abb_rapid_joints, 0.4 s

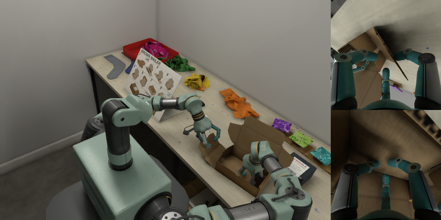R joints 89 26 -104 83 -116 66 123, 630 -90 21, 27 21 -94, -19 97 16, 33, tips 0 -26 145, 20 2 144, -23 13 146. L joints 63 38 -60 95 -122 86 124, 571 108 67, 16 -53 -83, -13 82 -55, 41, tips 0 28 133, 25 -14 132, -25 -14 132. Torso joints 331. Base. Camera -149 -433 984, 48 61 -63, 80 -60 3
T_ROB_R: MoveAbsJ [88.6,26.0,-104.0,83.2,-116.0,65.8,123.3], vmax, fine, tool0;
T_ROB_R: g_MoveTo 32.8;
T_ROB_R: Set_thumb [0.0,-26.2,145.0];
T_ROB_R: Set_index [20.2,1.8,144.2];
T_ROB_R: Set_middle [-23.1,13.4,146.3];
T_ROB_L: MoveAbsJ [63.4,38.0,-60.0,95.4,-122.2,86.1,124.1], vmax, fine, tool0;
T_ROB_L: g_MoveTo 40.5;
T_ROB_L: Set_thumb [0.0,28.1,133.3];
T_ROB_L: Set_index [24.6,-14.0,132.3];
T_ROB_L: Set_middle [-24.8,-13.9,132.2];
Set_torso [331.3];
Set_base [0.0,0.0,0.0];

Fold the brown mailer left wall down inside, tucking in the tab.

T_ROB_R: MoveAbsJ [87.5,25.9,-104.0,82.6,-115.6,65.1,123.0], vmax, fine, tool0;
T_ROB_R: g_MoveTo 38.7;
T_ROB_R: Set_thumb [0.0,-30.2,147.4];
T_ROB_R: Set_index [25.3,4.3,146.8];
T_ROB_R: Set_middle [-23.3,13.6,146.4];
T_ROB_L: MoveAbsJ [65.6,40.1,-63.6,95.6,-124.2,89.6,122.7], vmax, fine, tool0;
T_ROB_L: g_MoveTo 63.4;
T_ROB_L: Set_thumb [0.0,43.4,140.8];
T_ROB_L: Set_index [33.6,-19.0,140.3];
T_ROB_L: Set_middle [-33.8,-18.9,140.2];
